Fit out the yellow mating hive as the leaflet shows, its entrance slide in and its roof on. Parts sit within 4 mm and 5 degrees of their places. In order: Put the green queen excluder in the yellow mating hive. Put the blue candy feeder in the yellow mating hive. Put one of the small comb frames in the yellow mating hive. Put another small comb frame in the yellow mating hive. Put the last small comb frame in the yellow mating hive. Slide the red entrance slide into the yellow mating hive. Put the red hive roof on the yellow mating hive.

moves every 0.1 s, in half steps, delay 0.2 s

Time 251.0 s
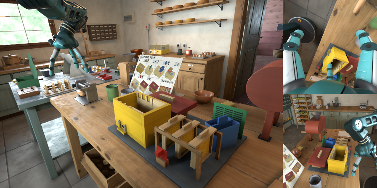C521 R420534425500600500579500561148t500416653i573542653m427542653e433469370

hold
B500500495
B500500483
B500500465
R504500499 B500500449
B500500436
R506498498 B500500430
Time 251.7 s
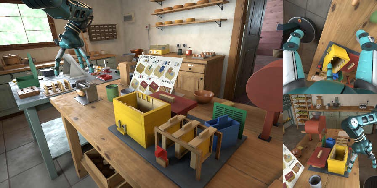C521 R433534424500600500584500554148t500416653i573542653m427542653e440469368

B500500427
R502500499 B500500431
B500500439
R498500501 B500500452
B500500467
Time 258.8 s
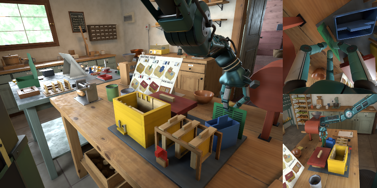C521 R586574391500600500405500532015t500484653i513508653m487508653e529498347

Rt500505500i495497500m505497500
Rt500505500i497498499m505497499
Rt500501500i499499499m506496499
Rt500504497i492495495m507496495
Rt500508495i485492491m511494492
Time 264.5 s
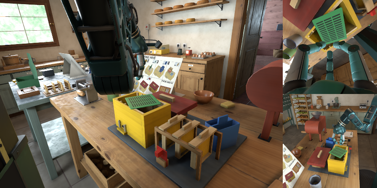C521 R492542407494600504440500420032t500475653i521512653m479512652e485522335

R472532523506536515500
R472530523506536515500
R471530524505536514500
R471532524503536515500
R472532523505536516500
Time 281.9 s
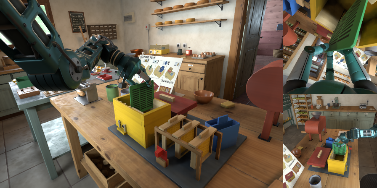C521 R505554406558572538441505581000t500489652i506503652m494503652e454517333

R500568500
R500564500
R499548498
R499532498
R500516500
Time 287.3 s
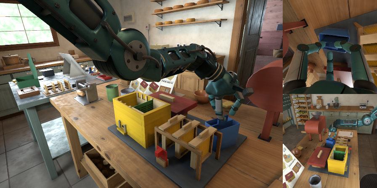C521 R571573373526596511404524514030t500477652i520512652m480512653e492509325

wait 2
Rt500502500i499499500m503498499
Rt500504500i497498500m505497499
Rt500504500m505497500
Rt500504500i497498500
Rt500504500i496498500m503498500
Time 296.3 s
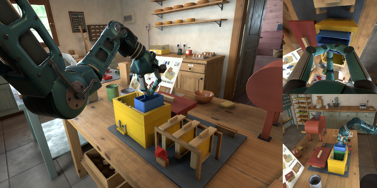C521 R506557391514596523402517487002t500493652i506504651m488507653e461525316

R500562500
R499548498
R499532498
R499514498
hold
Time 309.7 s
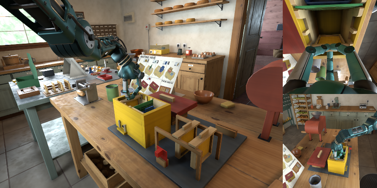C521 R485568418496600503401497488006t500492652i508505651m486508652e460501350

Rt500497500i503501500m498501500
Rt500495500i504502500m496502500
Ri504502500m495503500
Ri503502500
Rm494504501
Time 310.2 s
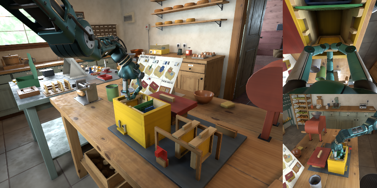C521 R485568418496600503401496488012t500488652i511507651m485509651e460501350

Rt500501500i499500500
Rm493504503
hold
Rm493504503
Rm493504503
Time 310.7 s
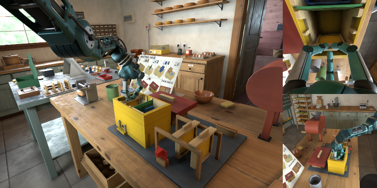C521 R485568418496600503401497488014t500487652i512507651m483510651e460501350

R498496501m493504503
R498476501
R502456499t500494500i503502501m490506503
R516448481499498498500t500492500i505503501m494503501
R535458460i505503501m501499499
R554480438497498500500i504502501m505497499
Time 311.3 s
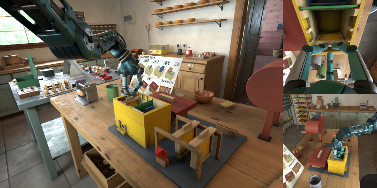C521 R486561417497600503401497488026t500483652i514508652m474515654e460503348

R567496426497498500500m507496499
R571506421
R571506421499496498500
R569506422
R569504422498498497500
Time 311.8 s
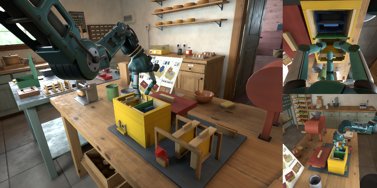C521 R502559399497600502401498486026t500479652i518510652m481511653e466514334

R569506422498498497500
R569506422
R571506421499496498500
R569504422
R569504422499498498500
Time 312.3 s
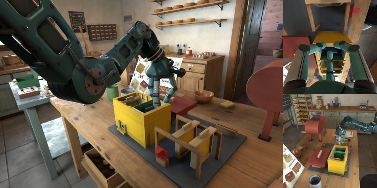C521 R519560379499600501401499483025t500479652i518510652m481511653e471521321

R568504423499498498500
R561504431
R549504445499498498500
R528502470
hold
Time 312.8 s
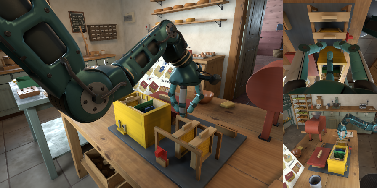C521 R535561361499600501402500481025t500479652i518510652m481511653e475524312

R500500500
hold
R498504501
R500518500
R500534500
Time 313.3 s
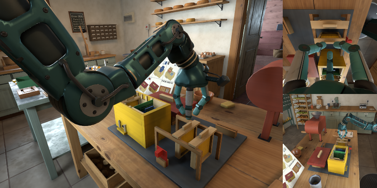C521 R536561360500600500402500481025t500479652i518510652m481511653e475524311

R500538500
R500536500
R500534500
R500530500
R500518500
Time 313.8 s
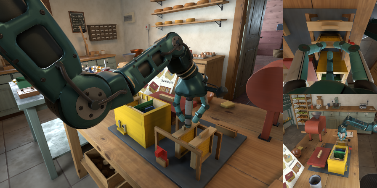C521 R536570360500600500402500481025t500479652i518510652m481511653e474525310

hold
hold
Rt500502501i497498500m503498500
Rt500504501i496498500m505497500
Rt500504500i496497500
Rt500506500i496497500m505497500
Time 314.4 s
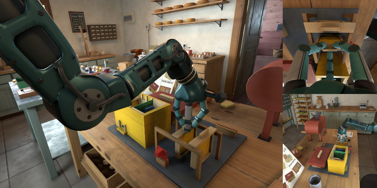C521 R536572360500600500402500481021t500481653i516509653m483510653e474525309

Rt500506500i496497500m505497500
Rt500505500i495497500m505497500
Rt500501500i495497500m501500499
Ri494497499
Ri494496499
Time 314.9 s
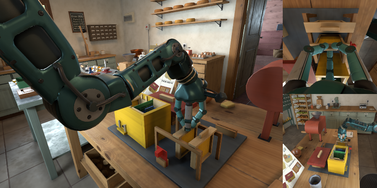C521 R536572360500600500402500481011t500487653i511507654m487508654e474525309

Rt500502499m503499499
Rt500505498i494497497m507496497
Rt500508497i491495494m512493495
Rt500509496i489493492m514492493
hold
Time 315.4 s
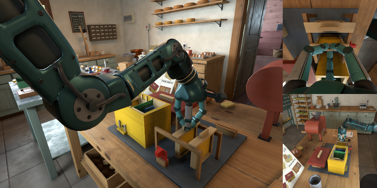C521 R536572360500600500402500481006t500490652i507504653m486508653e474525309

hold
R500474500
R500446500t500505497
R501422502
R500416500
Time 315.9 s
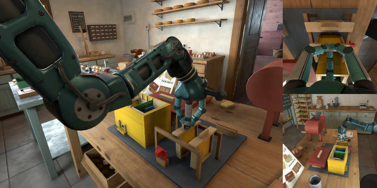C521 R537567360500600500402500481004t500492651i506504652m486508653e474525310

R500410500
R498412501
R494412509
R486414518
R469428535
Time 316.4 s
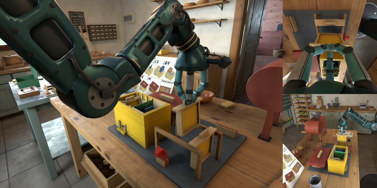C521 R536545360500600501402500481004t500492651i506504652m486508653e479521315

R452446553
R438470568500502503500
R431486575
R428498578502502503500
R428500578
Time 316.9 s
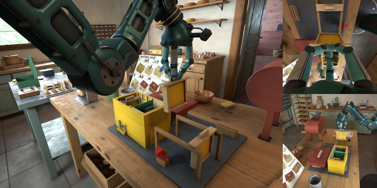C521 R524533374499600500402499482004t500492651i506504652m486508653e478516327

R428500578502502503500
R428498578
R429500579502502503500
R429500579
R429500579504500502500
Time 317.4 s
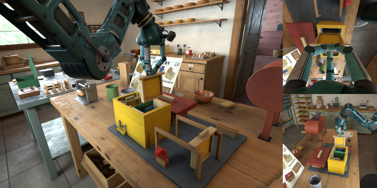C521 R505533394497600502401498483004t500492651i506504652m486508653e470510338

R430502574504500502500
R447518556504502502500
R466532535
R486528515
hold
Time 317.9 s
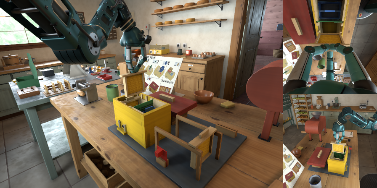C521 R490537411496600504401497484004t500492651i506504652m486508653e463505346

hold
hold
R499500498
hold
R500506500501498502500
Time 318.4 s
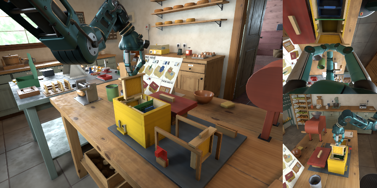C521 R490538411496600504401497484004t500492651i506504652m486508653e462505346

R501518502505496504500
R500534500505496504500
R500546500
R502558499501500502500
R500570500
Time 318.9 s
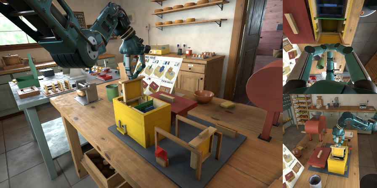C521 R490544412494600507402495482004t500492651i506504652m486508653e463507343

R500572500
R499568498
R500548500
R499524498
hold
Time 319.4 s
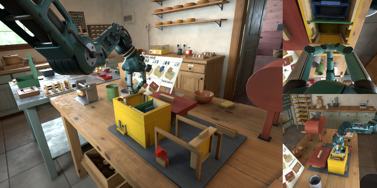C521 R490561411493600507402495482004t500492651i506504652m486508653e462510340

hold
hold
R502502499
R503506500502500499500
R503510500
R500510500
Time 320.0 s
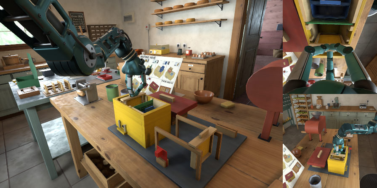C521 R490562411494600507402495482004t500492651i506504652m486508653e462511340

R500510500
R500510500
R500510500
R500510500
R500510500
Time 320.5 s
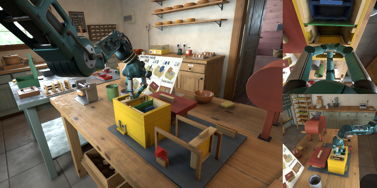C521 R490565412494600508402495482004t500492651i506504652m486508653e462511340

R500510500
R500510500
R500510500
R502510499
R502510499
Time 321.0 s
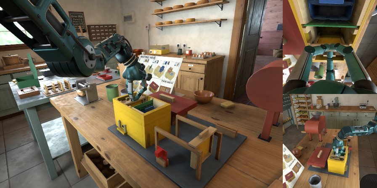C521 R490568412494600508402495482004t500492651i506504652m486508653e462511340

R500508500
hold
hold
hold
Rt500502498i495497496m510494494
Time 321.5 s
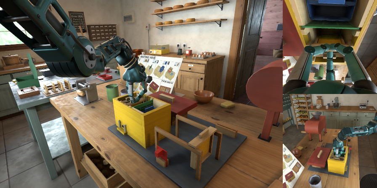C521 R490569412494600508402495482004t500492651i506504652m486508653e462511340

Rt500495500i503502499m503498497
Rt500491502i509505501m499501499
Rt500491502i509505501m498501499
Rt500492502i509505502
Rt500494502i507504502
Rt500495501i505503501
Rt500496501
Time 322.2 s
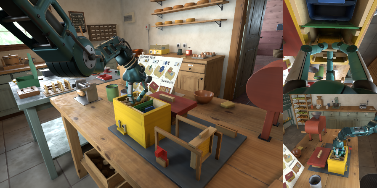C521 R490569412494600508402496482018t500483652i515508652m484509652e462511340

Rt500497501
Rt500502499i498499499m502499499
Rt500504499i495497498m504498498
R502500499t500503499i496498499m503498499
Rt500499500i500500501m499501500
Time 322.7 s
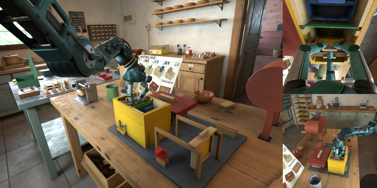C521 R490569412494600508402496482019t500482652i516509651m485509651e462511340

Rt500496501i504502501m496502501
Ri504502501m496502501
hold
hold
R500474500
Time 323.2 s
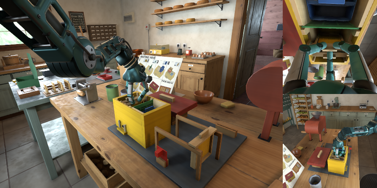C521 R490569411494600508402495482023t500480652i517510652m483510652e462511339

R502450499t500499500i501501500
R512442486499500498500
R528454467
R547474446497500500500
R560494433496500498500
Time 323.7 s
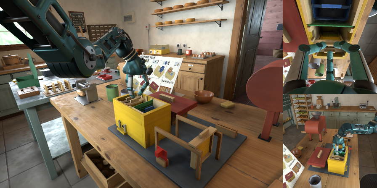C521 R493559409495600507402496482025t500479652i518511652m482510652e463512338

R567504426
R567506426496500498500
R567504426
R567504426496498498500
R567504426
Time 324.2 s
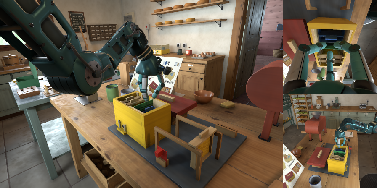C521 R509559390496600505402497482025t500479652i518511652m482510652e468519326

R566504424498500497500
R567504426498500497500
R567504426
R567504426496500498500
R566504424496500498500
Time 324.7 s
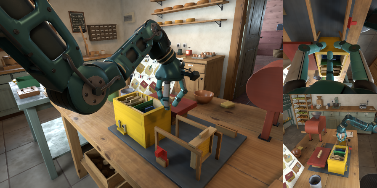C521 R526560371498600503402498481025t500479652i518511652m482510652e473523316

R567504426
R566504427498500497500
R559504435
R547502446498500497500
R528502467
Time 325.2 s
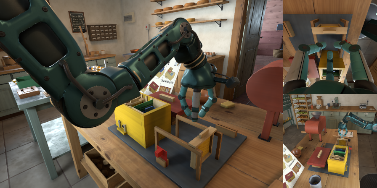C521 R543561352499600501402499481025t500479652i518511652m482510652e478524308

hold
R502500499
hold
R501502502
R500516500
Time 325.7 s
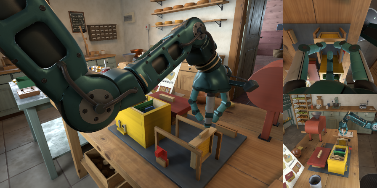C521 R546561348500600500402500481025t500479652i518511652m482510652e479524307

R500532500
R500540500
R501536502
R500534500500498500500
R500530500
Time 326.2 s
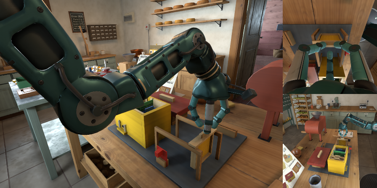C521 R547568348500600500402500482025t500479652i518511652m482510652e478525306

R499520498500500500500
hold
hold
Rt500502500i498499500m502499500
Rt500504500i496498500m503498500
hold
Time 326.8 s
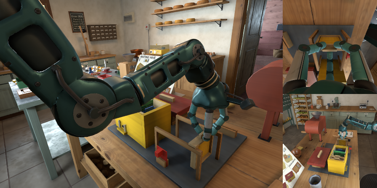C521 R546572348500600500402500481025t500479652i518511652m482510652e477525305

Rt500504500i496498500m504498500
Rt500504500i496498500m504498500
Rt500504500i496498500m504498500
Rt500504500i496498500m504498500
Rt500499500i496498500m499500500
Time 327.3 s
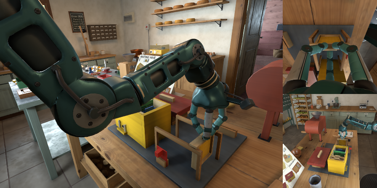C521 R546572348500600500402500481013t500486652i513508652m487508653e477525305

Ri495497500
Ri495497500
Ri494497499
Rt500501500i497498499m503498499
Rt500505498i494496496m507496497
Rt500508496i491495493m512493494
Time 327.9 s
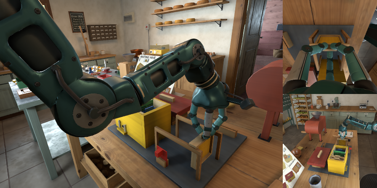C521 R546572348500600500402500481012t500485652i508505653m485509653e477525305

Rt500508496i489494492m512493493
hold
Ri491495495
Rt500503499
hold
